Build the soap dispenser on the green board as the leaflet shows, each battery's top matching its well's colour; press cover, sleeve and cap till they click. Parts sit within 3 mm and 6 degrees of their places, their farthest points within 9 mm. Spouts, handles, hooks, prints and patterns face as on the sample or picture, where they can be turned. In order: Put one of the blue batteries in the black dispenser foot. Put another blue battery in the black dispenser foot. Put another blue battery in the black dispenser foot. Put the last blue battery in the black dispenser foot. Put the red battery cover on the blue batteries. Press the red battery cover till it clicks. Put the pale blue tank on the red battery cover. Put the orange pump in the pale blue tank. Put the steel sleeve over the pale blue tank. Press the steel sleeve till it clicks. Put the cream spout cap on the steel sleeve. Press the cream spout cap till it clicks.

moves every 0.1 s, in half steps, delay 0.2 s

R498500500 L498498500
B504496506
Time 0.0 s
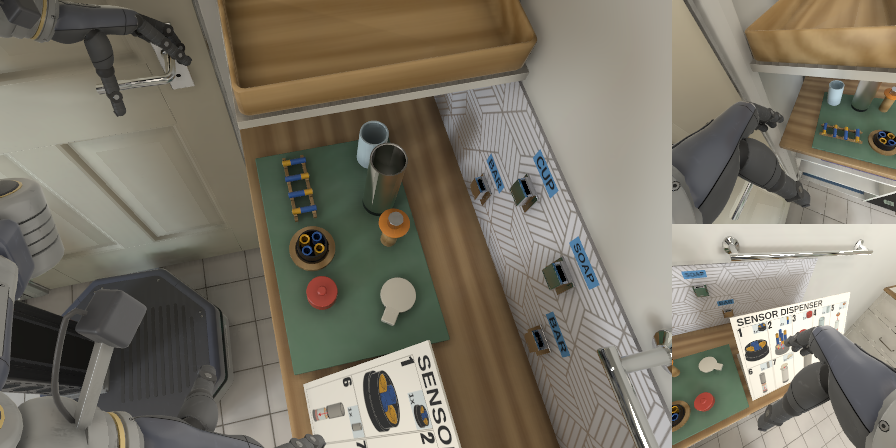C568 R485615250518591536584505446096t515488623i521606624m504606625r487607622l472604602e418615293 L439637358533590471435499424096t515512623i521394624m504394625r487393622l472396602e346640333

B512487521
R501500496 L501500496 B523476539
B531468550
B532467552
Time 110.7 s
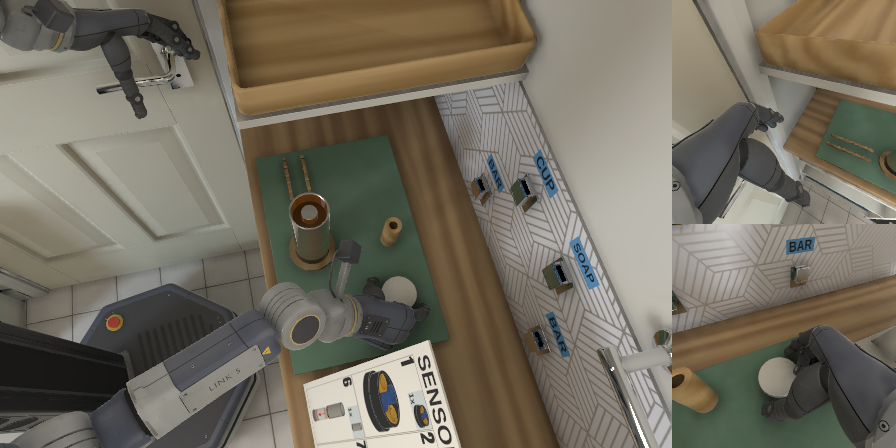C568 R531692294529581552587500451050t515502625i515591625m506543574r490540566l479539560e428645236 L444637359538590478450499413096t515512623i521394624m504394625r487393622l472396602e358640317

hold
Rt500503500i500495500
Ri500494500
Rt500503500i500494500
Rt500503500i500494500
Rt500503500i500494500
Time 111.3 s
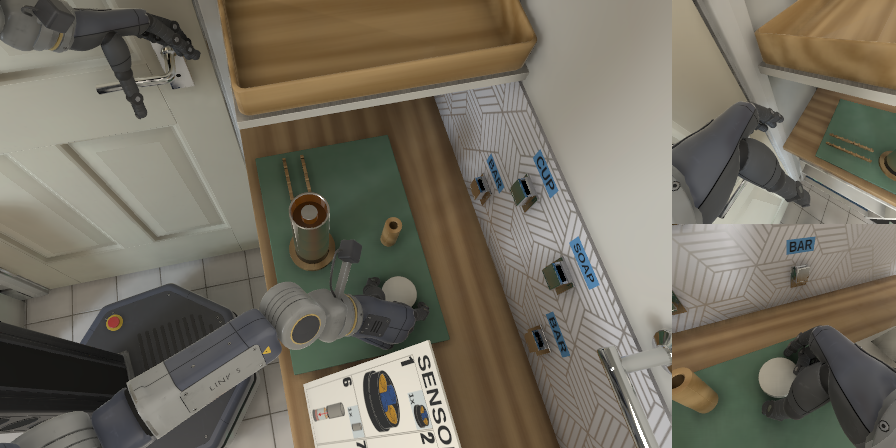C568 R531692295528581551587500452048t515503625i515589625m506543574r490540566l479539560e428645236 L444637359538590478450499413096t515512623i521394624m504394625r487393622l472396602e358640317

Rt500503500i500495500
Rt500503500i500495500
Rt500503500i500495500
Rt500503500i500495500
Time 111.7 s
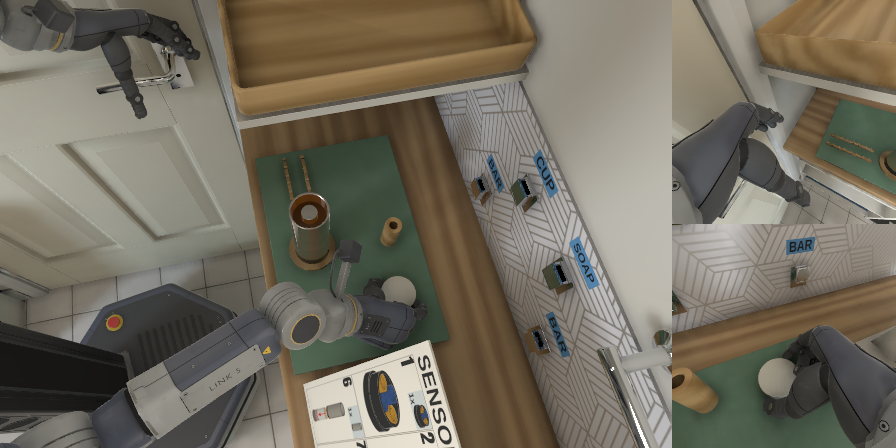C568 R531692294528581551587500451041t515507625i515581625m506543574r490540566l479539560e428645236 L444637359538590478450499413096t515512623i521394624m504394625r487393622l472396602e358640317

Rt500502500i500498500
Rt500507499i500493499m500500498r500500498l500500498
Rt500513499i501489498m500500497r500500497
Ri501488498m500500497r500500497l501500497
R499496497t500515499i501486498m500500497r500500497
R499490497m500500497r500500497l501500498
R492482499500504500500t501515499m500500497r500500497l500500498
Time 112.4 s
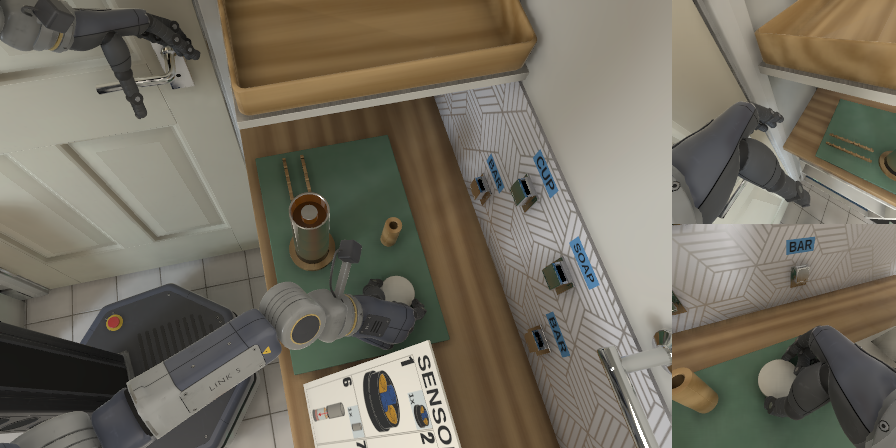C568 R531692295529581551587500451036t515509624i515577625m506543572r490540563l479539557e428645236 L444637359538590478450499413096t515512623i521394624m504394625r487393622l472396602e358640317

R483476500500512500500m500500497r500500497l500500498
R457476501500528500500
R432480500500544500500m500500497r500501497l500501498
R419484495500554500500
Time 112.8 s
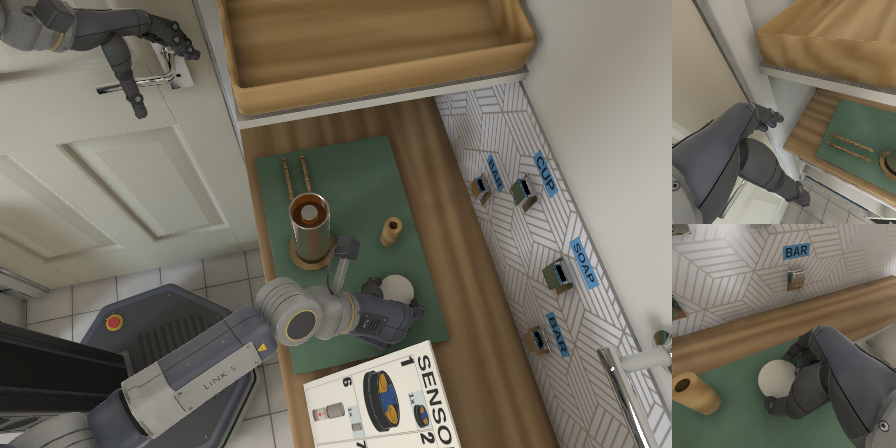C568 R530689294530581551586500449036t515509624i515577625m506544568r490540560l479539555e427645236 L444637359538590478450499413096t515512623i521394624m504394625r487393622l472396602e358640317

R413492488500558500500m500500497l500501498
R412500484501556498500
R417508481498554499500m500501498r499501499l500501499
R431514485499548502500
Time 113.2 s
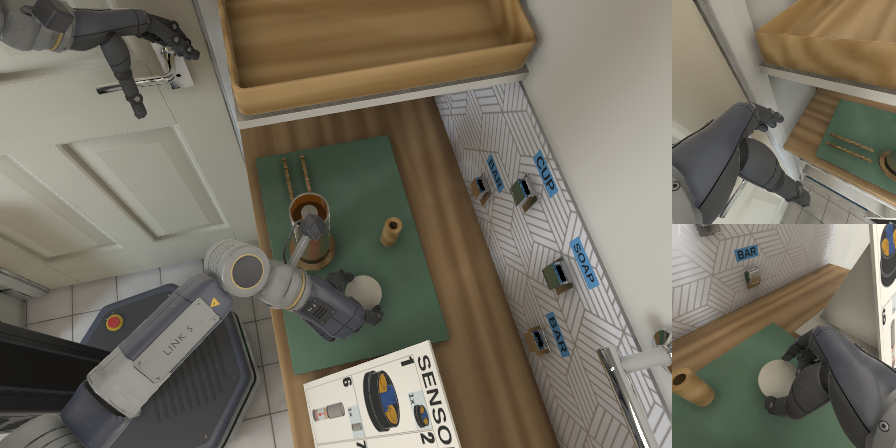C568 R513686292547581536560500420036t515509624i515577625m506544565r490541557l479541552e424645235 L444637359538590478450499413096t515512623i521394624m504394625r487393622l472396602e358640317

R448518491500540500500
R467518496499528502500m500501500r500502499l500501499
R485514501499516502500
R496512500
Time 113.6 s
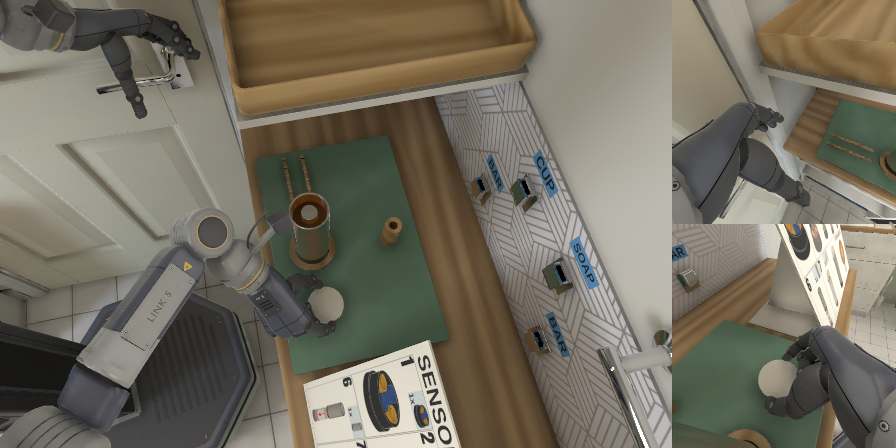C568 R499688289557580517528500404036t515509624i515577625m506545563r490541557l478541552e426645238 L444637359538590478450499413096t515512623i521394624m504394625r487393622l472396602e358640317

R498510499500502500500
R498508499
R498504499
hold
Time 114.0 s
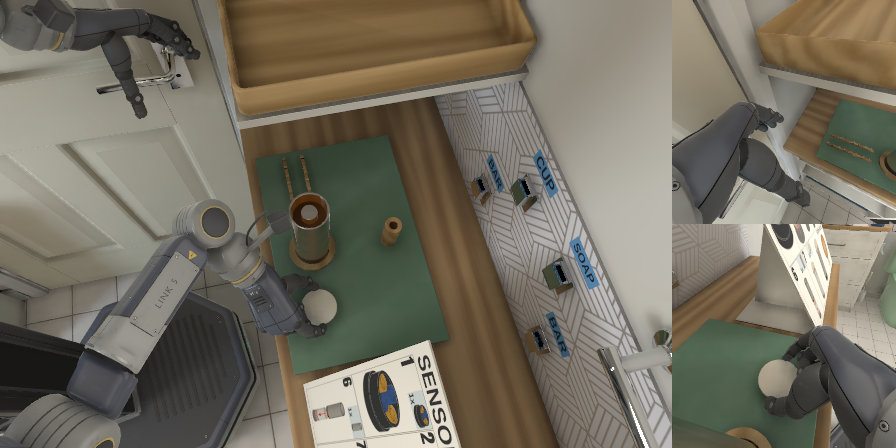C568 R497691289558581512521500402037t515509624i515577625m506545563r490543556l478542551e428644241 L444637359538590478450499413096t515512623i521394624m504394625r487393622l472396602e358640317

hold
Rt500507500i501493500
Rt501500500i500499500
Rt500498500i500501500
Rt500497500i500503500
Rt500497500i500504500
Rt500493500i500511500m500499503r500499502l500499501
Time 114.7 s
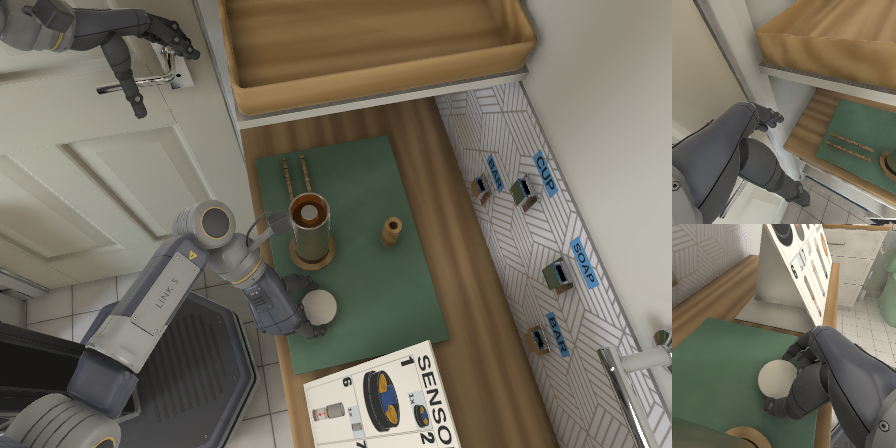C568 R497692289558581512520500402039t515507624i514578625m506545563r490543556l478542551e428644241 L444637359538590478450499413096t515512623i521394624m504394625r487393622l472396602e358640317

Rt500494500i500511500m500499506r500497503l501497503
Rt500498500m500500506r500498506l501497504
Rm500500506r500499504l500500504
Rm500499505l500500503
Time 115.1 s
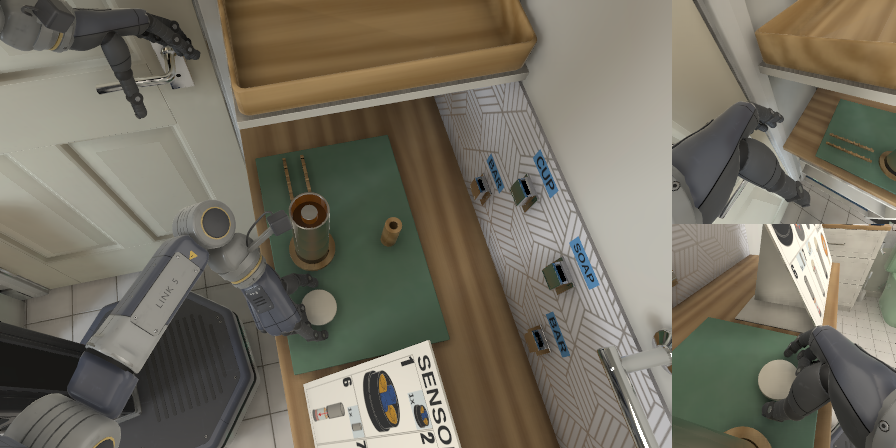C568 R497692289558581512520500402051t515501624i514590626m506544567r490541558l478540553e428644241 L444637359538590478450499413096t515512623i521394624m504394625r487393622l472396602e358640317

R499498497500494500500m500499504r500500502
R499498497501486498500r500500502l500500502
R500498496504474495500r500500502l501500502
R500498496505460493500m500500501r500500502
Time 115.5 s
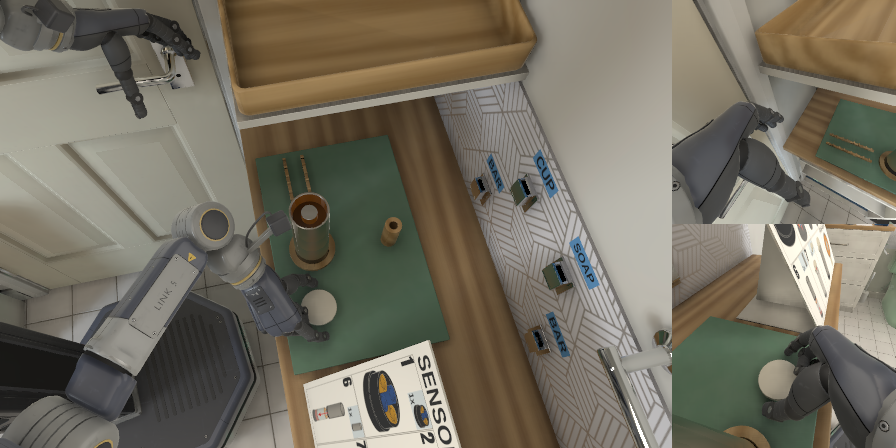C568 R497692289557581514524500403050t515502624i514591625m506543573r490540562l478540556e428644240 L444637359538590478450499413096t515512623i521394624m504394625r487393622l472396602e358640317

R498498493505450491500r500500502l501500501
R500498494505448491500r500500502l500500501
R502500494505448491500
R501502496505448491500l500499501
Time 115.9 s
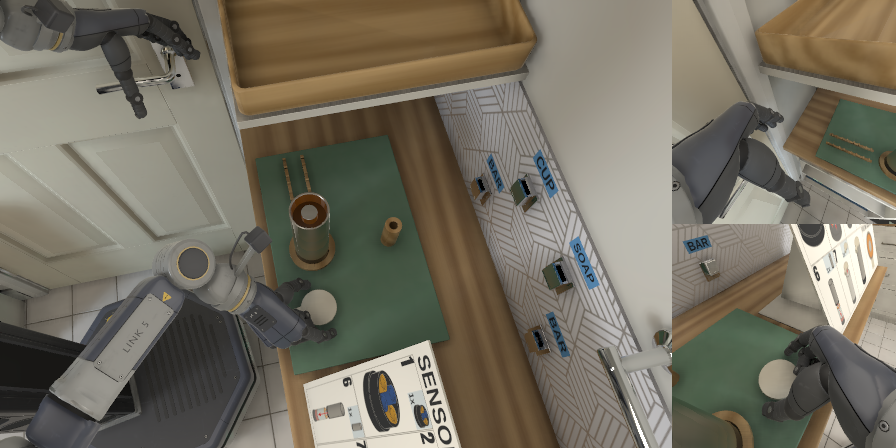C568 R497692289554578531548501413050t515502624i514591625m506543574r490540564l479540558e418645230 L444637359538590477450499413096t515512623i521394624m504394625r487393622l472396602e358640317

R501502496505454491500
R501502496505466493500
R499502497504480495500
hold
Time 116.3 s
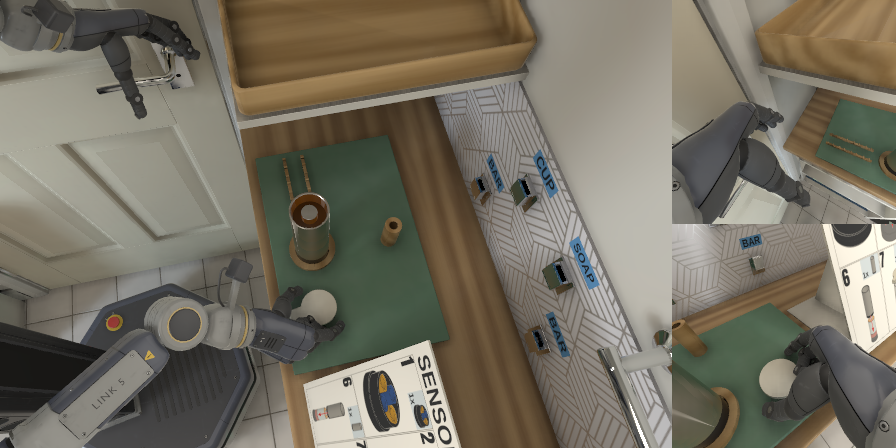C568 R497692289541573554579500439050t515502624i514591625m506543574r490540566l478539559e404643220 L444637359538590478450499413096t515512623i521394624m504394625r487393622l472396602e358640317

hold
hold
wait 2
R500500500
hold
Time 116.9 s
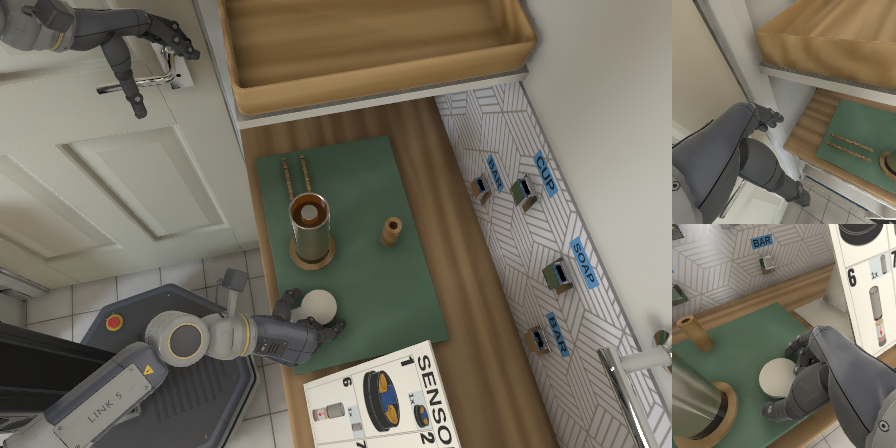C568 R497692289539572558583500444050t515502624i514591625m506543574r490540566l478539560e402642219 L444637359538590478450499413096t515512623i521394624m504394625r487393622l472396602e358640317

hold
Rt500504500i501496500
Rt500505500
Rt500505500i500496500
Rt500505500i500495500
Rt500505500i500495500
Ri500495500
Rt500504500i500495500
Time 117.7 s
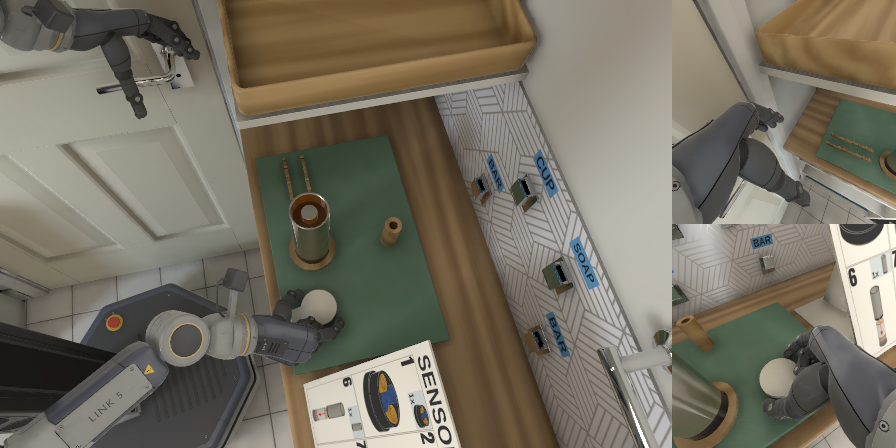C568 R497692289539572558583500444043t516507624i515586625m506543574r490540566l478539560e402642219 L444637359538590478450499413096t515512623i521394624m504394625r487393622l472396602e358640317

Rt499504500i500495500
Rt499500500i500499500
Rt499505500i500495500m500500499r500500499
Rt500510499i501490499m500500497r500500497l501500497
Rt500514499i501487499
Rm500500497r500500497
R498496499t500515499i501486498m500500497r500500497l501501497
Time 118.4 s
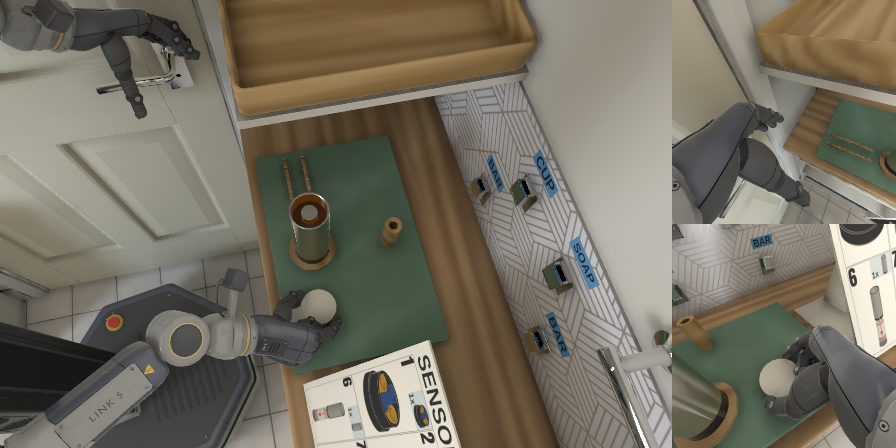C568 R497692289539572558583500444037t515510624i515580626m506543574r490540565l478539559e402642219 L444637359538590478450499413096t515512623i521394624m504394625r487393622l472396602e358640317

R498492499m500500497
R498478499m500500497r500500497l500501498
R496462499t501515498m500500497r500501497l500500498
R490438498
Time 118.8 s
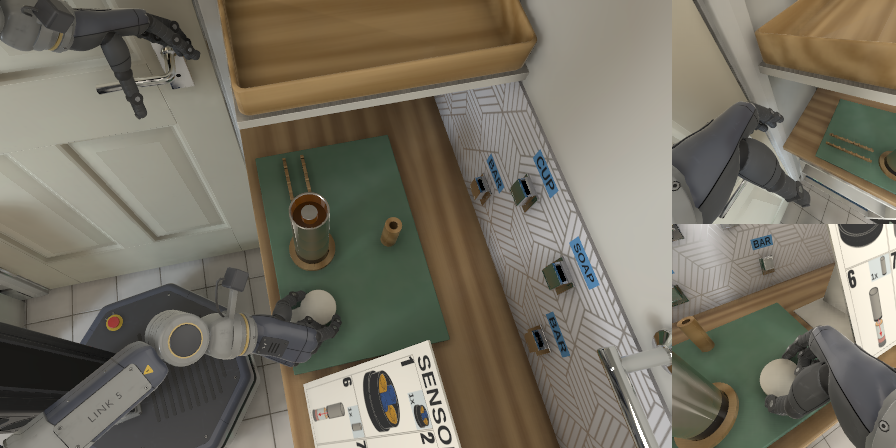C568 R497692289539572557583500444035t515511625i515579625m506544569r490540561l479540555e402642219 L444637359538590478450499413096t515512623i521394624m504394625r487393622l472396602e358640317

R485418499499500502500m500500497r500501498l500501498
R482404502
R482396508500502500500
R485394516500504500500t501514499m500501498r499501499l500501499
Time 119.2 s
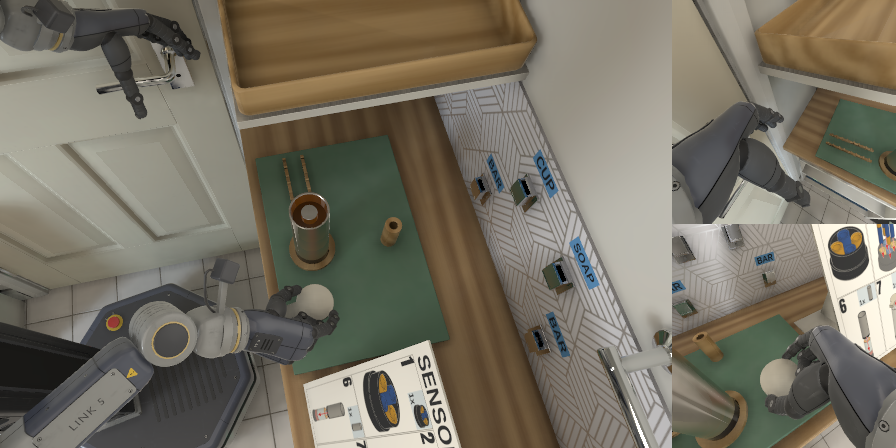C568 R496681289539572557583500444035t515512624i515579625m506544566r490541558l479540553e400641217 L444637359538590478450499413096t515512623i521394624m504394625r487393622l472396602e358640317

R489396528500506500500
R494408545500508500500
R500424562501510498500t502514499r500501499
R506452575501510498500
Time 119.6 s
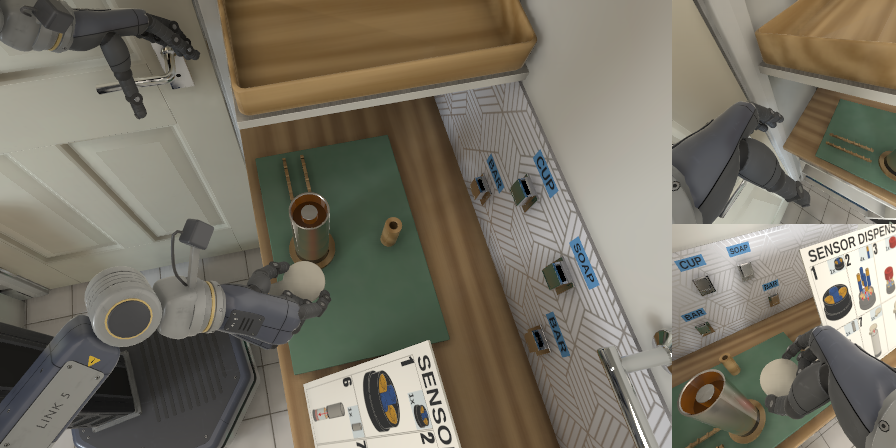C568 R493656292540572556581500441035t515511624i515579625m506544563r490542557l478542551e405643220 L444637359538590478450499413096t515512623i521394624m504394625r487393622l472396602e358640317

R509480578501510498500
R507500565501508498500
R503510548
R500510528
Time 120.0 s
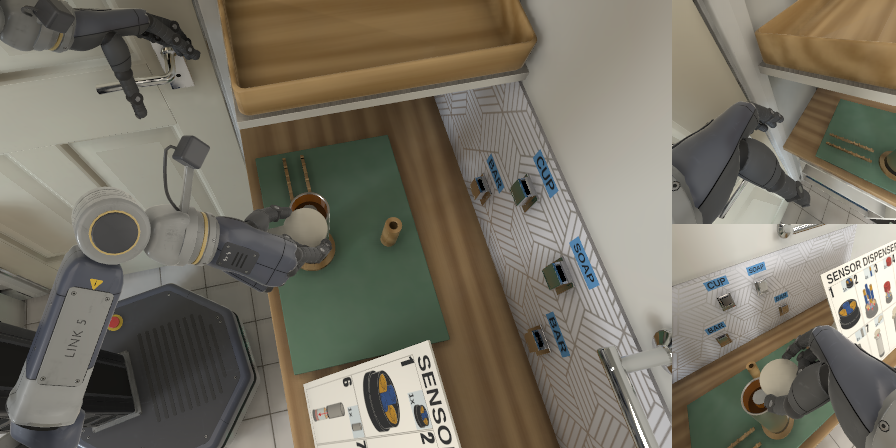C568 R493645305544572553577500436036t516511624i515579625m506545563r490543556l478542551e422645234 L444637359538590478450499413096t515512623i521394624m504394625r487393622l472396602e358640317

R500504511
hold
hold
R499500497
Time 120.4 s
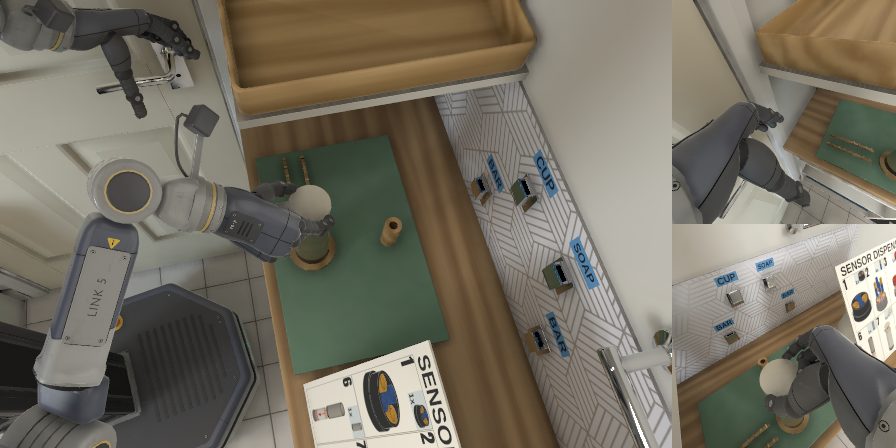C568 R495647315546572552575499434036t516511624i515579625m506545563r490543556l478542551e427644239 L444637359538590478450499413096t515512623i521394624m504394625r487393622l472396602e358640317

hold
hold
R498498499500502500500
R498500499499502502500
R496506500497500503500t500515498
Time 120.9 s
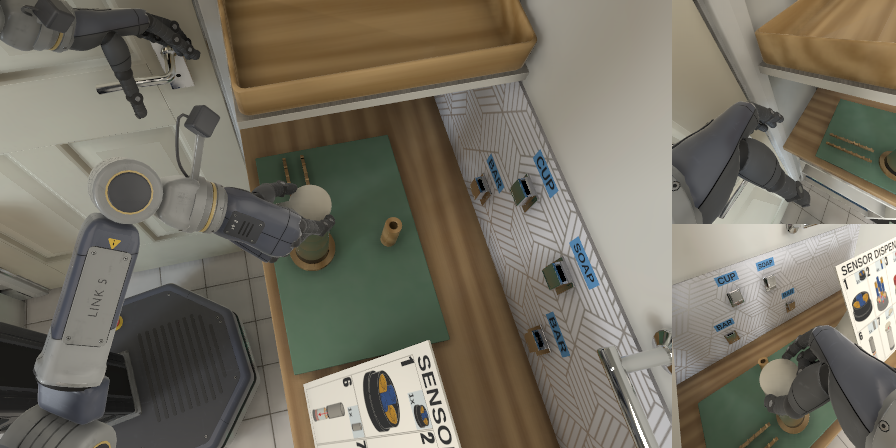C568 R495647315546572552575500434036t516511624i515579625m506545563r490543556l478542551e427644239 L444637359538590478450499413096t515512623i521394624m504394625r487393622l472396602e358640317

R496512500497500503500
R496516500
R496516499
R496512499
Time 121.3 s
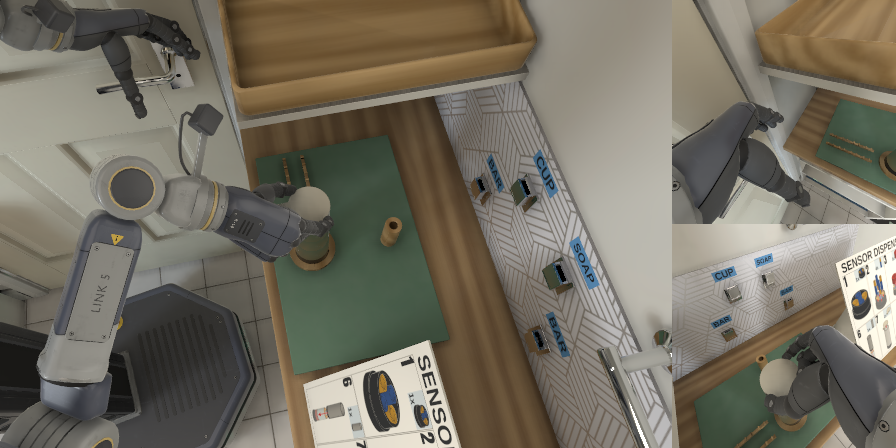C568 R494649315545573551575500433035t516512624i515579625m506545563r490543556l478542551e428644240 L444637359538590478450499413096t515512623i521394624m504394625r487393622l472396602e358640317

hold
hold
R499500497
hold
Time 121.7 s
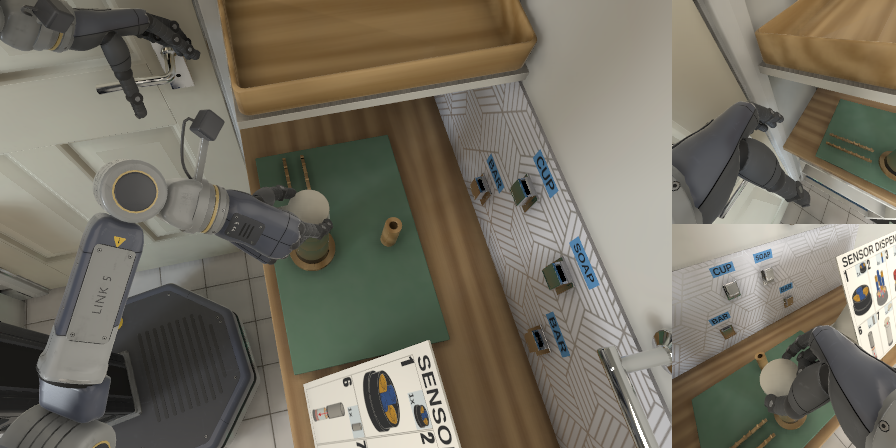C568 R494651315545573551575500434035t516512624i515579625m506545563r490543556l478542551e427644239 L444637359538590478450499413096t515512623i521394624m504394625r487393622l472396602e358640317

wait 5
Rt500507500i501493500
Rt500501500i500499500
Rt500498500i500501500
Rt500497500i500503500
Rt500497500i500503500
Rt500493500i500508500m500499503r500499502l500499501
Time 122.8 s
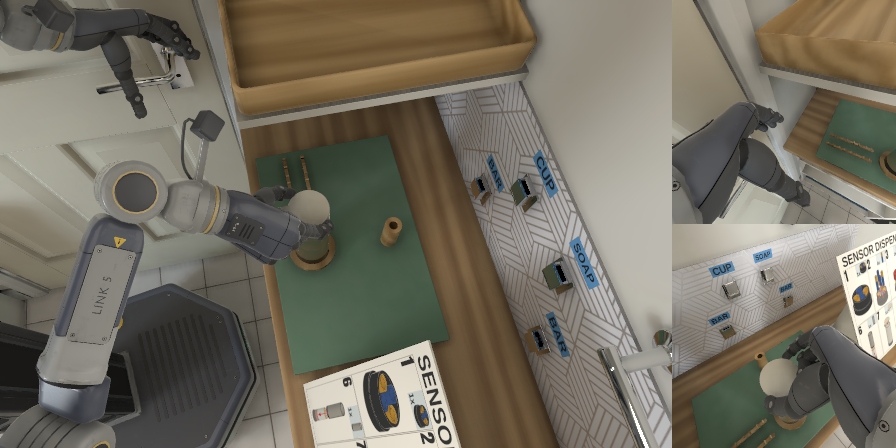C568 R494651315545573551575500434038t516510624i515581626m506545563r490543556l478542551e427644239 L444637359538590478450499413096t515512623i521394624m504394625r487393622l472396602e358640317

Ri500509500m500500506r500497503l500500503
Rm500500506r500498506l500499503
Rm500500506r500499504l501498506
Rt499499500m500499505r500500503
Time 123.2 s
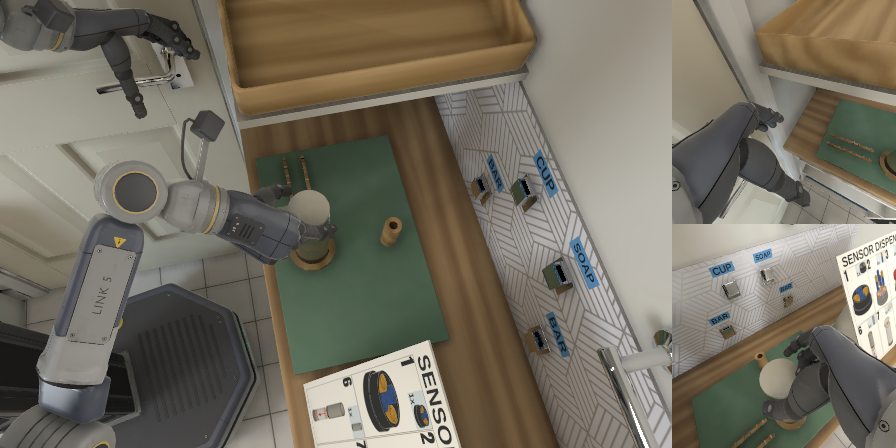C568 R494651315545573551575500434049t516503624i515590626m506544567r490541559l478541553e427644239 L444637359538590478450499413096t515512623i521394624m504394625r487393622l472396602e358640317

R497496497t499500500m500499504r500500502l500500503
R495490496r500500502l500500502
R494480493498496499500r500500502
R491468490496492500500r500500502
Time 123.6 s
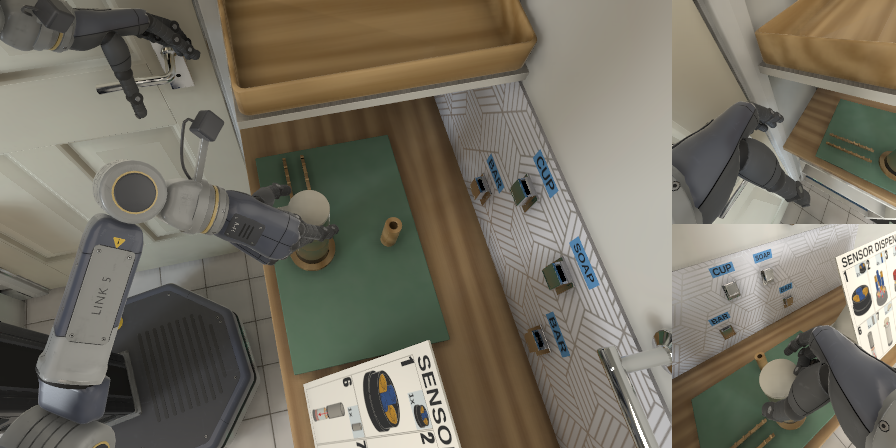C568 R494651315545573551575500434050t515502624i515591626m506543573r490540563l478540558e427644239 L444637359538590478450499413096t515512623i521394624m504394625r487393622l472396602e358640317

R492466493485480499500r500500502
R497466501474460495500
R502472507466448494500
R502476507462444492500
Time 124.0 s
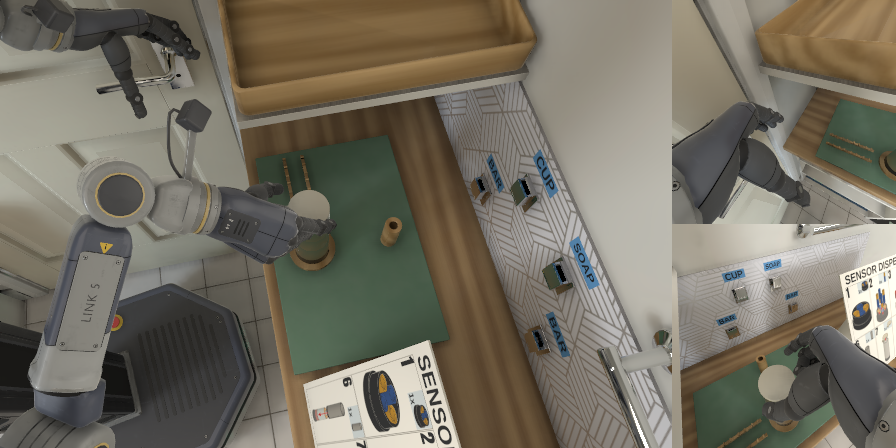C568 R492645314540577550582494444050t515502624i515591626m506543574r490540565l478539559e427645239 L444637359538590478450499413096t515512623i521394624m504394625r487393622l472396602e358640317

R502480505462444494500
R503484503460444493500
R504488501460444493500
R504492501460444493500
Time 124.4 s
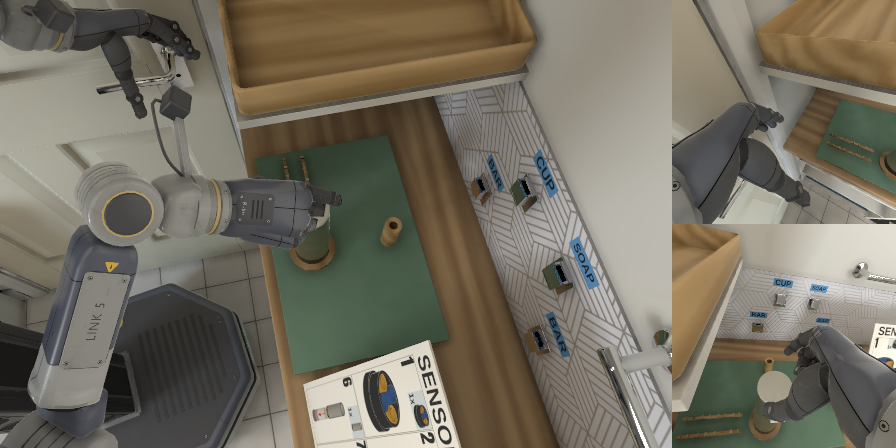C568 R493640315524589539597480486050t515502624i515591626m506543574r490540566l478539559e428644238 L444637359538590478450499413096t515512623i521394624m504394625r487393622l472396602e358640317

R504500501462446494500
R506504502464450495500
R504506501470458495500
R501506503480472497500
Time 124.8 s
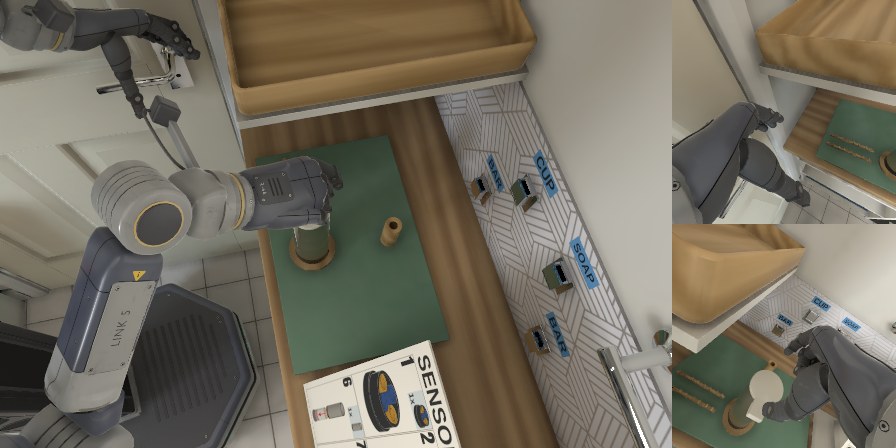C568 R494640315516597520592479533050t515502624i515591626m506543574r490540566l478539559e432644240 L444637359538590478450499413096t515512623i521394624m504394625r487393622l472396602e358640317

R499504502488484498500
hold
hold
hold
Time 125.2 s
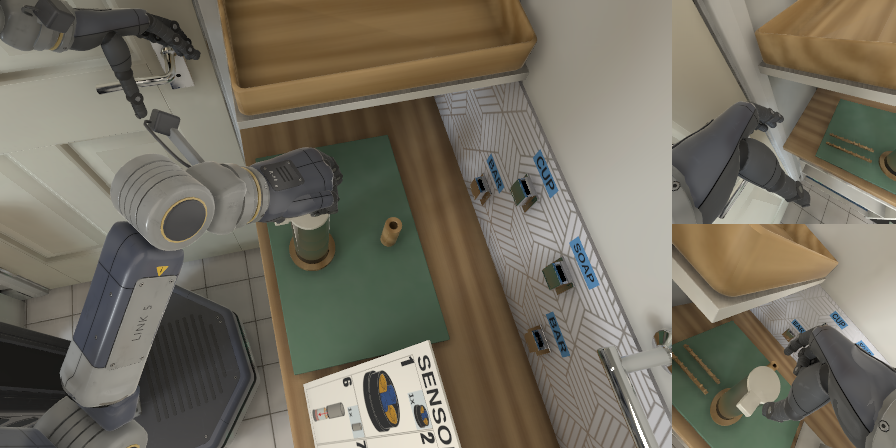C568 R494641316515598509584482552050t515502624i515591626m506543574r490540566l478539559e436643242 L444637359538590478450499413096t515512623i521394624m504394625r487393622l472396602e358640317

Rt505503501i500503499m500500502
Rt532521500i502517496m499501516r500499505l500500501
Rt553546487i506531489m498531546r498509535l500500516
Rt550569468i508539480m498583543r494551554l493522541
Rt517576454i509532478m499601513r493595531l483565536
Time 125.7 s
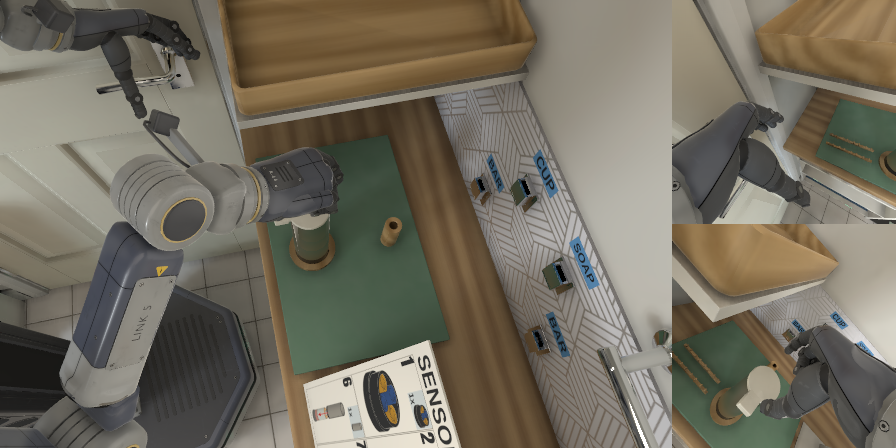C568 R494641316515598509583482552048t525507626i515597624m506542579r490540567l478539559e436643242 L444637359538590478450499413096t515512623i521394624m504394625r487393622l472396602e358640317

Rt487559462m500574485r494588500l479577511
Ri503508492r499550482l487557487
Rt490509496i500499501m500505495l497522486
Rt497494505i494479517m500480512r501495504l500504496
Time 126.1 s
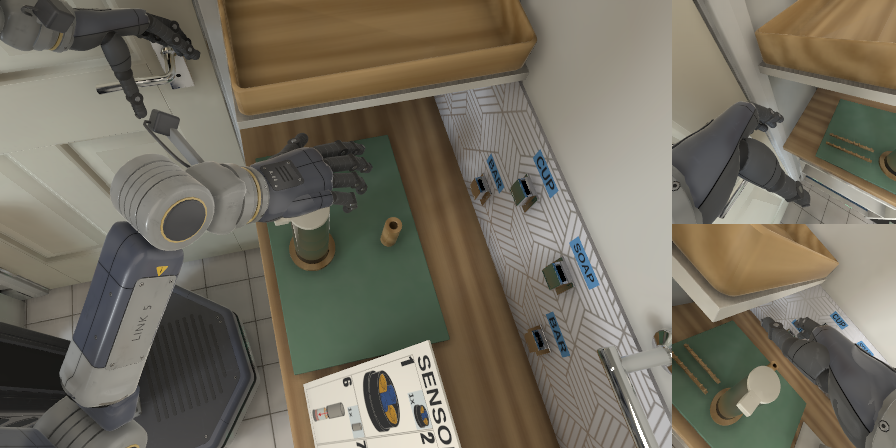C568 R494641316515598509584482552034t570591582i525639602m504641614r483624614l463597603e436643242 L444637359538590478450499413096t515512623i521394624m504394625r487393622l472396602e358640317

Rt495480511i491447528m500433515r502455516l503479512
Rt485467511i493419521m501405482r505413496l510443511
Rt473457502i497434508m502424456r506416458l517425480
Rt472463494i501456496m502465457r506452451l514446458
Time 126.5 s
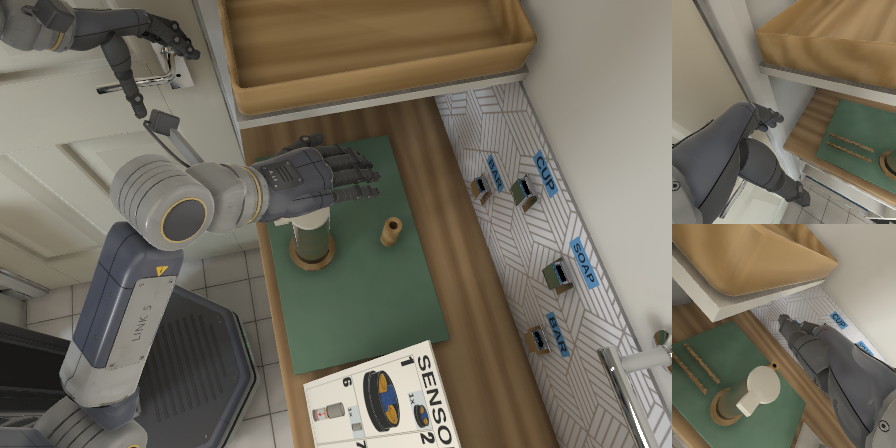C568 R494641316515598509584482552018t558598580i522628611m504634617r483633609l459617590e436643242 L444637359538590478450499413096t515512623i521394624m504394625r487393622l472396602e358640317

Rt480475495i501484496r502488469
Rt490490497i500494498m500498493l503499483
Rt497497499i500497499m500500495r500500494
R501506498t497498498
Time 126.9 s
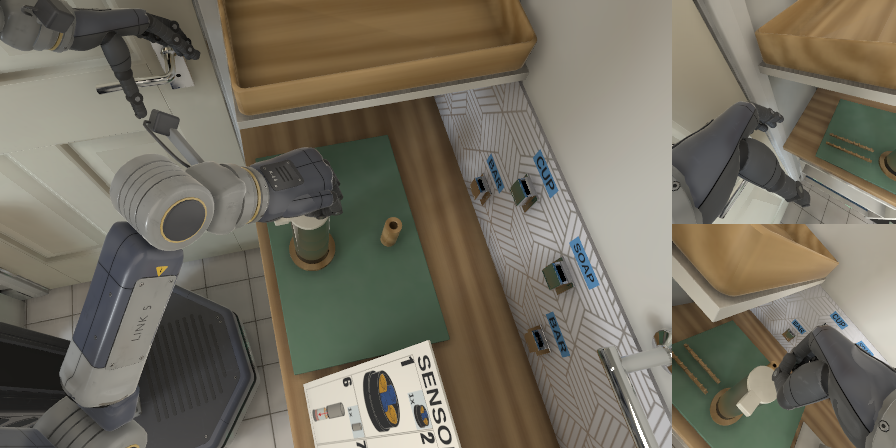C568 R494641316515598509584482552000t527549583i517550625m506544579r490540572l477538564e436643242 L444637359538590478450499413096t515512623i521394624m504394625r487393622l472396602e358640317

R501520498t498498498i500500501
R501530498
R501534498
R499532497
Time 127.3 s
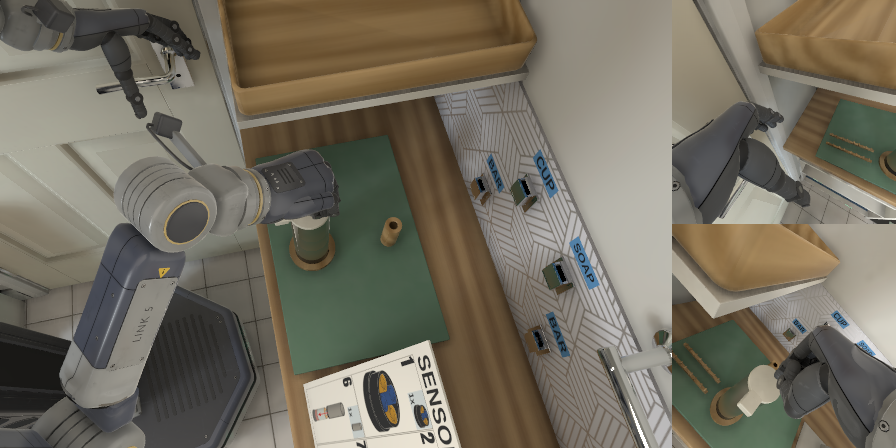C568 R495643316515598509584482552000t522545581i517547624m506544574r490540567l478539560e435643241 L444637359538590478450499413096t515512623i521394624m504394625r487393622l472396602e358640317

R498526499
R498524499
R497534497
R497540497
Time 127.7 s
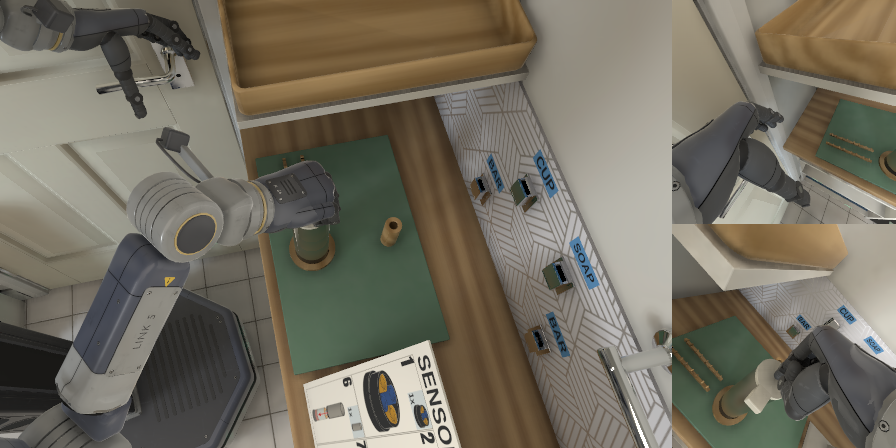C568 R495649316516598510583481552000t521544580i518546624m506544574r490540566l478539560e432644239 L444637359538590478450499413096t515512623i521394624m504394625r487393622l472396602e358640317

R497548497i499503501
R497554497
R497558497493500508500
R497560497i499503501
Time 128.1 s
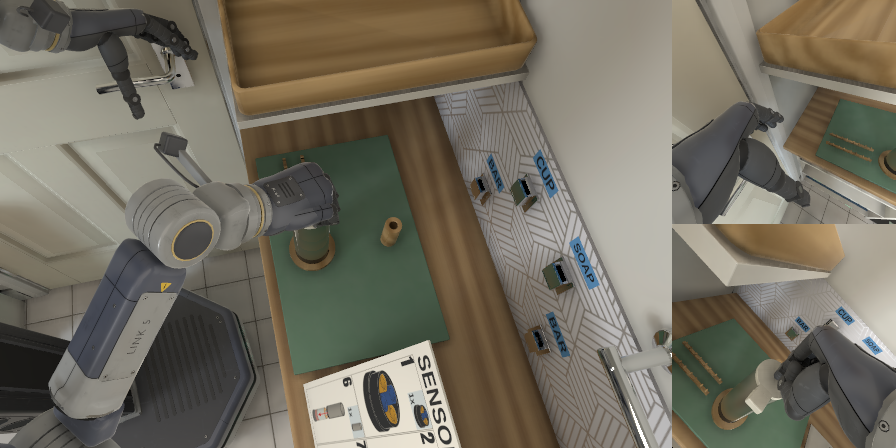C568 R495649316518598512583478551000t521544580i517546624m506544574r490540566l478539560e430644238 L443637359538590478450499413096t515512623i521394624m504394625r487393622l472396602e358640317

Ri499504501
hold
Ri499504501
hold
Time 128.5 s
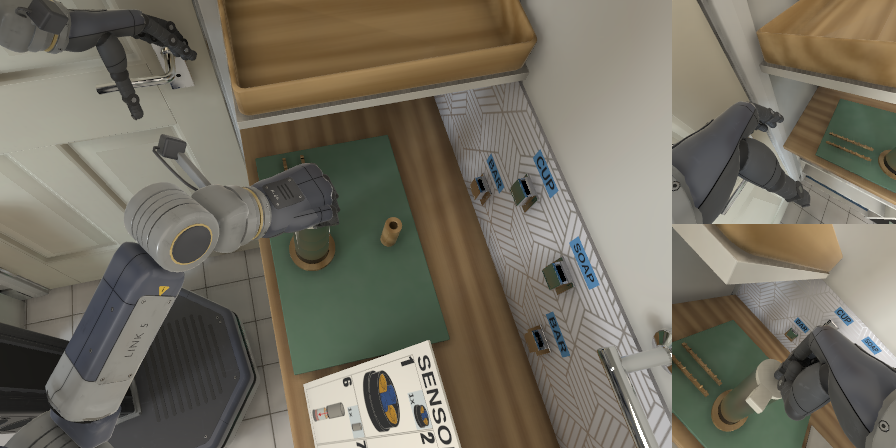C568 R495649316519597513583477551000t521544580i517547624m506544574r490540566l478539560e429644237 L443637359538590478450500413096t515512623i521394624m504394625r487393622l472396602e358640316

R496554499
R496546499
R496528499
R498504499
R494484493495498502500i499505502
